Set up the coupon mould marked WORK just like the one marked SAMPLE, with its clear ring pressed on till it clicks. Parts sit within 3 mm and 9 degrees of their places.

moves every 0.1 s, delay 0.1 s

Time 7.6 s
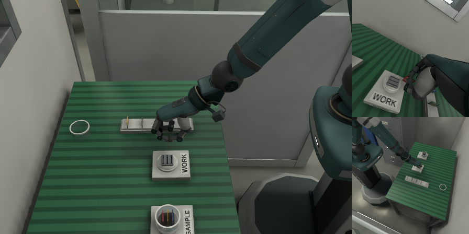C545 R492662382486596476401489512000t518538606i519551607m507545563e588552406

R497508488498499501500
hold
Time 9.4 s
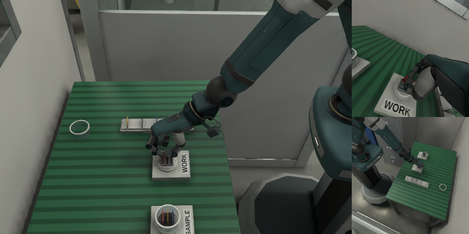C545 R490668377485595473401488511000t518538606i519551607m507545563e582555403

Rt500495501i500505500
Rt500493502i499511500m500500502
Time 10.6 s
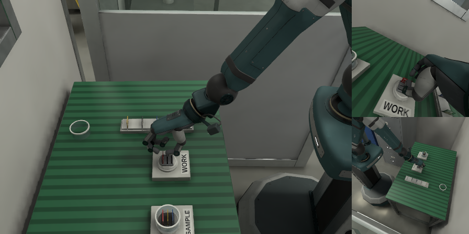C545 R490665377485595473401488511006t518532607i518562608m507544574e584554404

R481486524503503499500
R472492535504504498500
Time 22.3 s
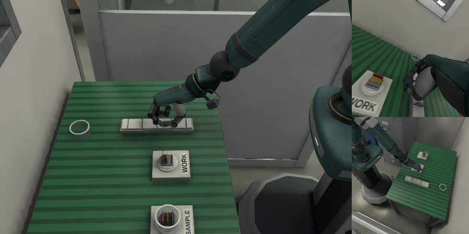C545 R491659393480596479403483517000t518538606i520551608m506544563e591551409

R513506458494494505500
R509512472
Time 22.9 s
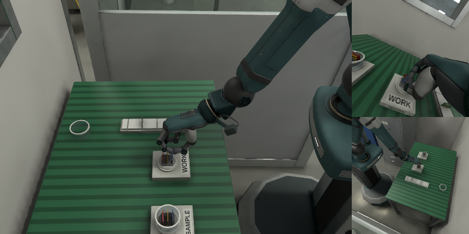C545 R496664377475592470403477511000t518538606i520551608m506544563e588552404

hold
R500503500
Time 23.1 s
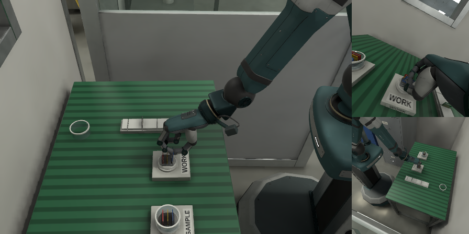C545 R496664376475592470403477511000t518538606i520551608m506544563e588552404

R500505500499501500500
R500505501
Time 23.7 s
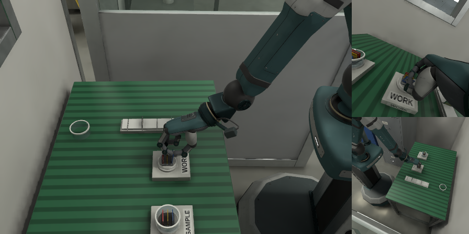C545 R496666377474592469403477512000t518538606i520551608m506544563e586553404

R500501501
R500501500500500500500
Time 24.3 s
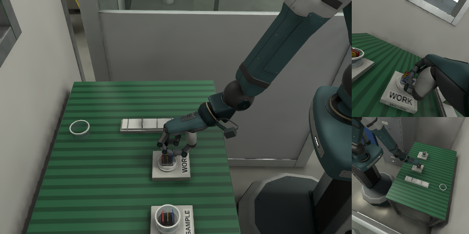C545 R496667377474592469403477512000t518538606i520551608m506544563e585553404

R500499500t500498500i500502500
Rt500496501i500504500
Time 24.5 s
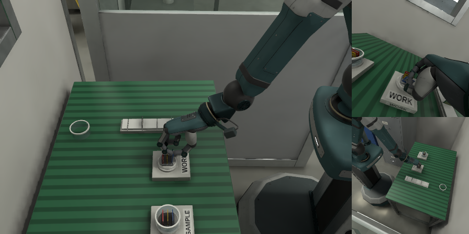C545 R496667377474592469403477512000t518538606i520551608m506544563e585553404

Rt500492500i499511500m500499503
Rt500494501m500500506
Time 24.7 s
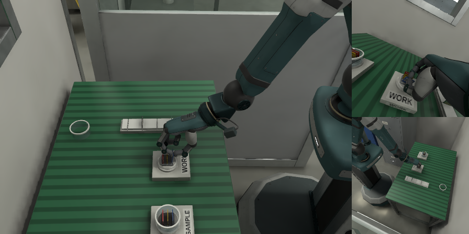C545 R496667377474592469403477512000t518535606i520554608m506544563e586553404

Rt500499500i499506500m500500506
Rm500500506
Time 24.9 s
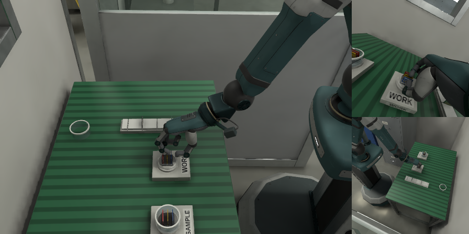C545 R496667377474592469403477512006t518531606i519560608m506544566e586553404

Ri499500500m500500505
R500499501m500500504
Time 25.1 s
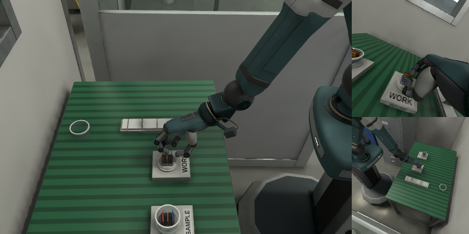C545 R496667377474592469403477512006t518532606i519562608m506544570e586553404

R500497501
R500496500
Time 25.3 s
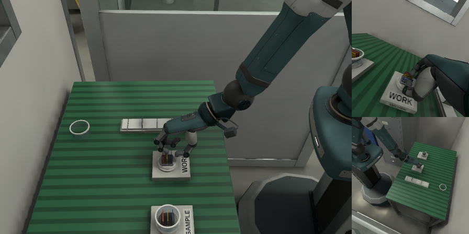C545 R496667377474592469403477512006t518532606i518562608m506544573e586553404

R500492500m500500501
R500487500
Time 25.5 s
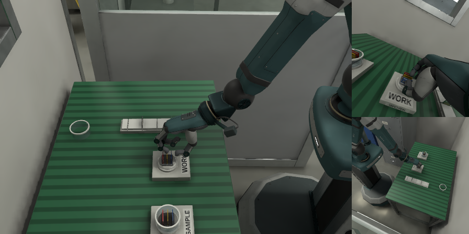C545 R496666377474592469403477512006t518532606i518562608m506543574e586553404

R500482500
R500479500
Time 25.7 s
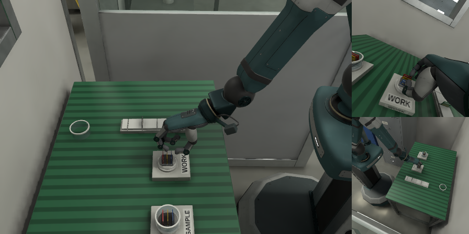C545 R496663377474592469403477512006t518532606i518562608m506543574e589552404

R500482500
hold
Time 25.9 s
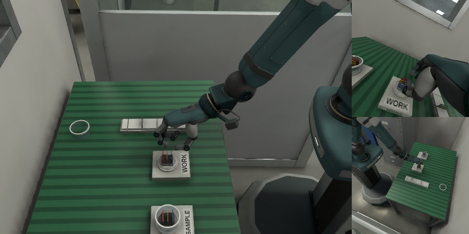C545 R496659377474592469403477512005t518532606i518562608m506543574e592550405

hold
hold
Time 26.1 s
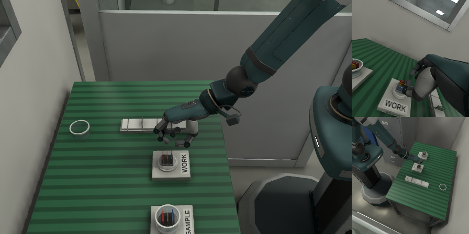C545 R496656377474592469403477512005t518532606i518562608m506543574e594549406

Rt500499501i500501502m500500501
Rt500492509i499510510m499501511
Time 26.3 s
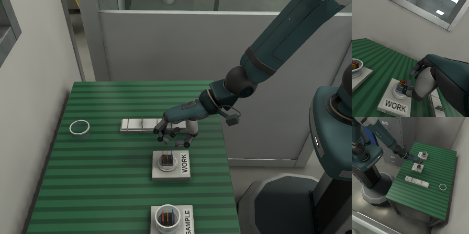C545 R496657377474592469403477512006t518532606i518562608m506543574e594549406

Rt501479517i501525517m499512533
Rt499466516i504536513m498542546
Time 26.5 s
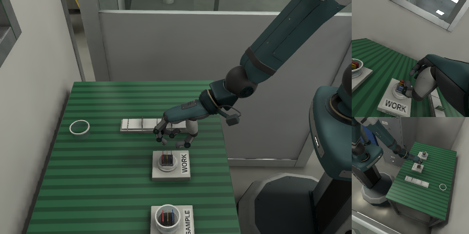C545 R496657377474592469403477512014t518527612i517569616m505543582e594549406

Rt499469508i503529505m500554537
Rt498478500i505516499m501544515
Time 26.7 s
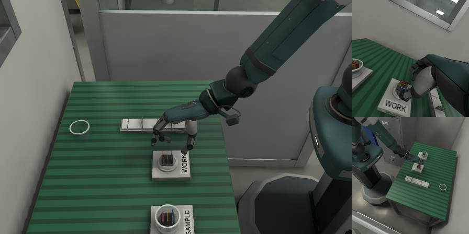C545 R496657377474592469403477512063t518504625i520596626m505568618e594549406

Rt498489498i504506499m502525502
Rt498494498m501512499
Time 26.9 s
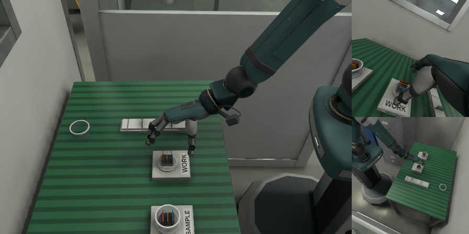C545 R496657377474592469403477512094t516492624i522604625m505597626e594549406

hold
hold
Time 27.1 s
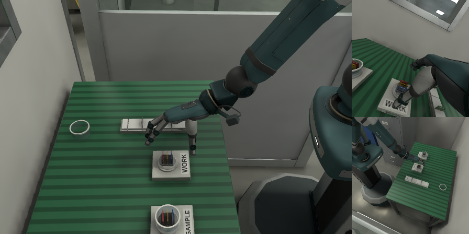C545 R496657377474592469403477512096t515488623i524605624m506605625e594549406

R499499501t500502500i500499500m500498500
R491499504501500499500t500510501i500491501m500487500
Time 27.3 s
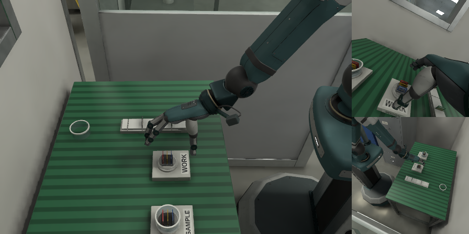C545 R496657377474592469403477512096t515488623i524606624m506606625e594549406

R481500508503500498500t500510501
R469501513505500497500t500509501i500493501m500495500
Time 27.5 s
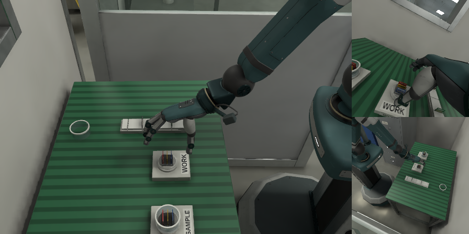C545 R493656378475592471403478512090t515494624i524599625m506597625e593550406

R459500517507500496500t500506500i500494500m500497500
R454499520507500495500t500506501i500498500
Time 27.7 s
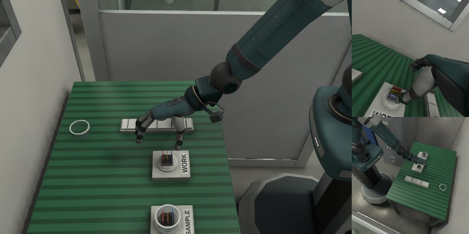C545 R486657381477594475403480511081t515499624i524596625m506595625e589551406

R452499521507499495500t500502500i500497500
R452499522508498495500i500499500
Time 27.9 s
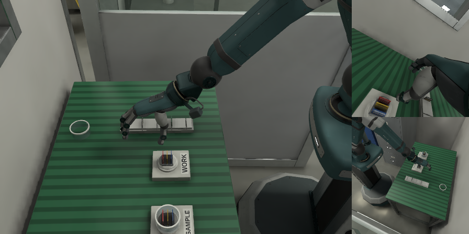C545 R476656385482596480402483510076t515502624i524593625m506593625e583554406

R452500522507498495500t500499500
R452500522506498496500
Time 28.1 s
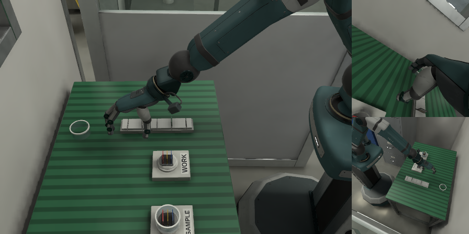C545 R465656390486598485401487507075t515502624i524592625m506592625e576559407

R452499522506498496500
R452499522506497495500
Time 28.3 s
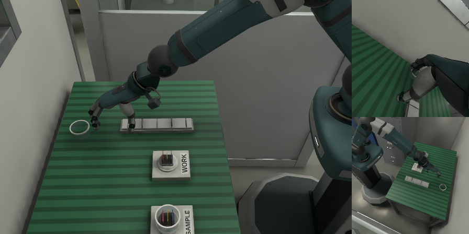C545 R452656396491599491400492505076t515502624i524592625m506592625e565567408

R452500521506497495500
R453504520505497496500
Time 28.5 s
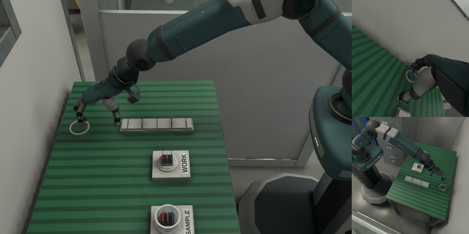C545 R445656399495600494400495503076t515502624i524592625m506592625e561572409

R457508519505497497500
R469512514503498498500
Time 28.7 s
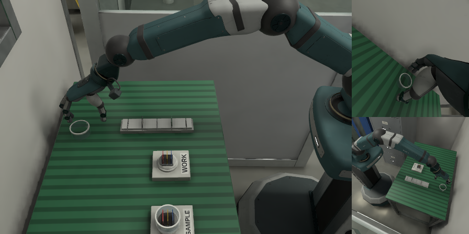C545 R435658403499600498400499500076t515502624i524592625m506592625e552582410

R482513509
R492507504
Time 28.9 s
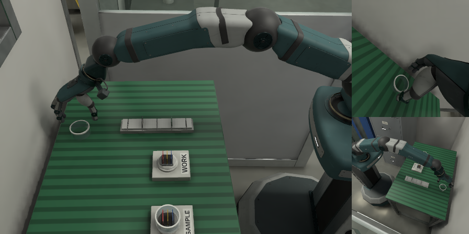C545 R429661406501600500400501499076t515502624i524592625m506592625e546593411

R497502502
hold
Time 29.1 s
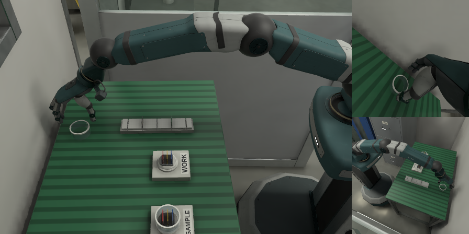C545 R428662407501600500400501499076t515502624i524592625m506592625e544597411

hold
R499508500t500505500i500495500m500495500
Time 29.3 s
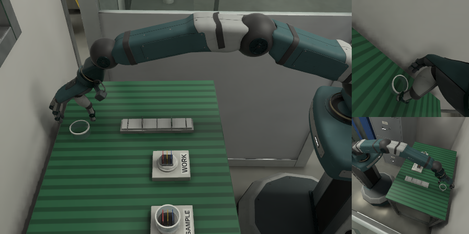C545 R428662407500600500400500499076t515502624i524592625m506592625e544597411

R499516500500500500500
R499521500t500505500i500495500m500495500
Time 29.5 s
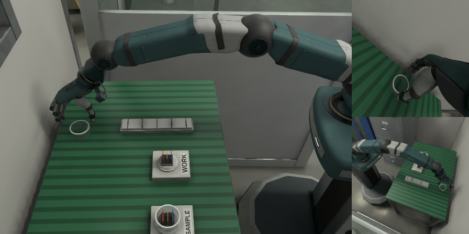C545 R428664407500600500400500499071t515504624i524589625m506590625e544598412

R500520500t500504500i500495500m500495500
R500515500t500504500i500495500m500495500
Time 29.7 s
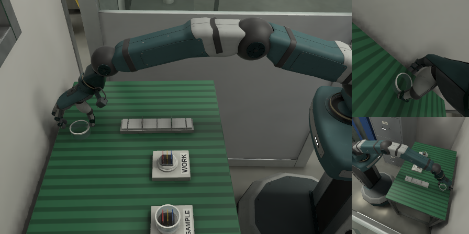C545 R427669407500600500400500499065t515507624i524587625m506587625e543600412

R501510500t500504500i500495500m500495500
R500504500t500504500i500495500m500495500
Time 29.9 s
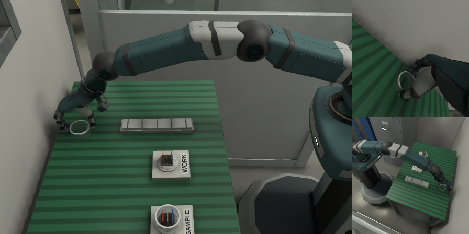C545 R428672407500600500400500499059t515509624i524583625m506583625e543601411

Rt500504500i500495500m500495500
Rt500504500i500495500m500495500
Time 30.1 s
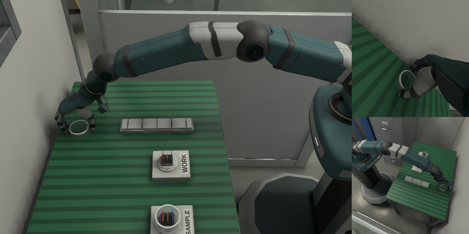C545 R428673407500600500400500499054t515511624i524580625m506580625e543601411

Rt500499500i500501500m500495500
Rt500506500i500498500m500498500
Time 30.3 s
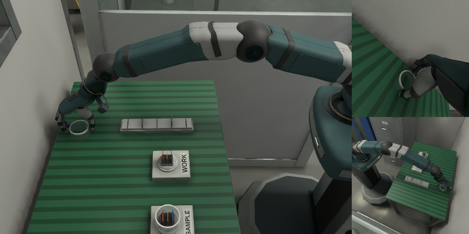C545 R428673407500600500400500499053t515511625i524579626m506578625e543601411

Rt501518498i499492499m500494498
Rt502529495i499487498m500489497
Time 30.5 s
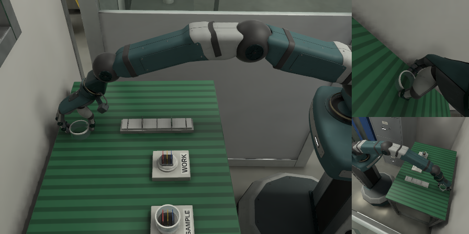C545 R428672407500600500400500499052t515512625i524579626m506578625e543601411

Rt502529494i499486497m500487496
Rt502530493i499483497m500485496
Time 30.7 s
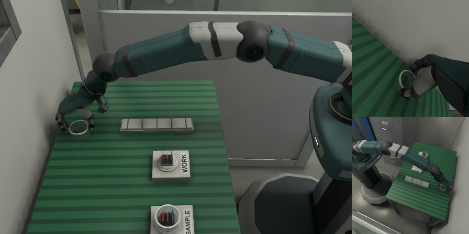C545 R428672407500600500400500499050t515514624i524578625m506578625e543601411

hold
hold
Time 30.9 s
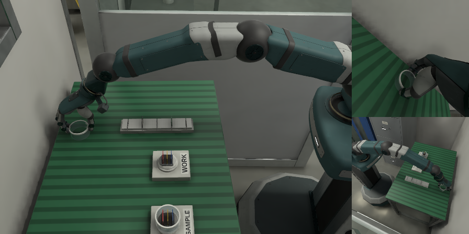C545 R428672407500600500400500499049t515514624i525578625m506577625e543601411

hold
R500490500
R501479500
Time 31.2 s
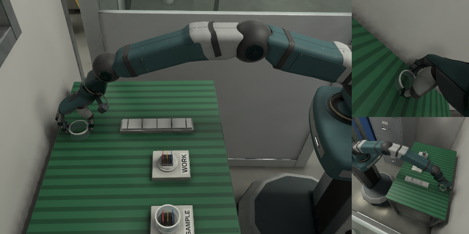C545 R428672407500600500400500499049t515514624i525578625m506577625e543601411

R502468499
R505463497
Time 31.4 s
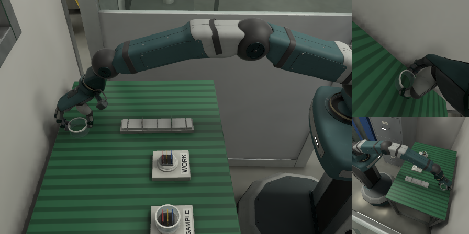C545 R428668407500600500400500499049t515514624i525578625m506577625e543599411

R519470491500499500500
R535482484500497500500
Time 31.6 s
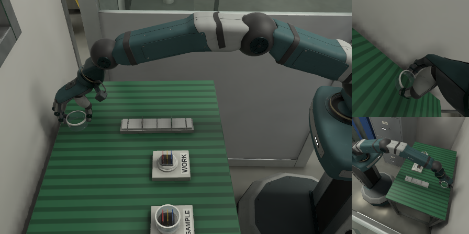C545 R428660406500600500400500499049t515514624i525578625m506577625e545595411

R545492479500496500500
R548498478500496499500
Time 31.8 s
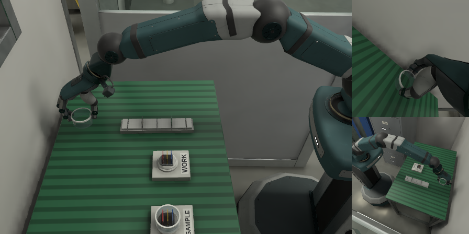C545 R436656403499600500400499497049t515514624i525578625m506577625e551584410

R548500477500496499500
R548500477500496499500
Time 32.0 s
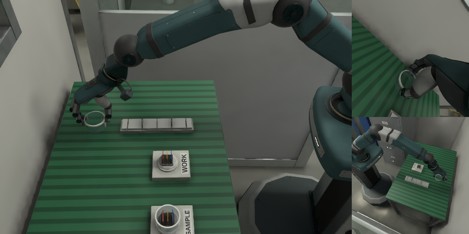C545 R446655398499600500400499494049t515514624i525578625m506577625e558574408

R547500477500496499500
R547500477500495499500
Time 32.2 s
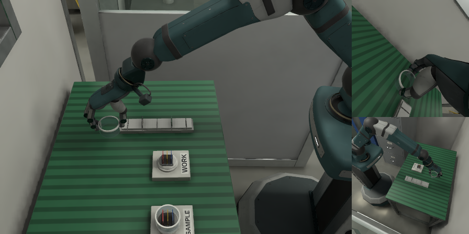C545 R457655394499600500400499491049t515514624i525578625m506577625e566567407

R548500476500495499500
R548500476500495499500
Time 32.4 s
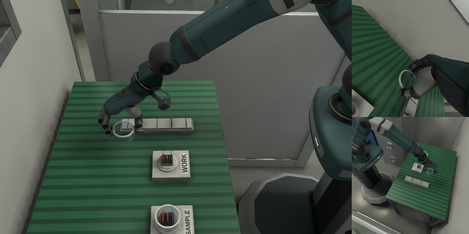C545 R467655389499600500401499487049t515514624i525578625m506577625e573561406

R547501476500494499500
R544501478500494499500
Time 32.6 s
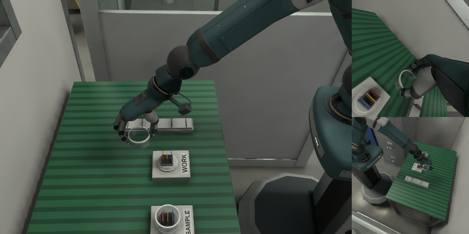C545 R478655384499600500401499484049t515514624i525578625m506577625e580556405

R534503483500495499500
R522505488
